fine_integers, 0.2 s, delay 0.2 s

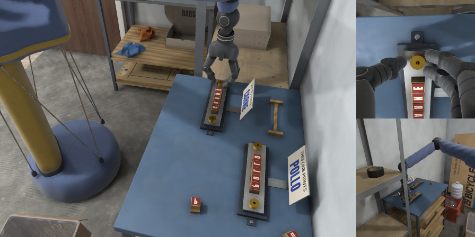R 621 -593 51, -1 0 -100, 69 -73 -1, 28, tips 0 -26 177, 15 24 178, -15 24 178. Base. Camera 34 -1345 761, 33 63 -70, 88 -47 -1
62111,-59314,5108,-29144,-11558,133,2824,0,-2650,17667,1517,2429,17829,-1517,2420,17802,0,0,0

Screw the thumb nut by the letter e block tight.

62208,-59294,6188,-26657,-16570,91,2761,0,-2614,17657,1517,2400,17803,-1517,2450,17781,2,-6,-4
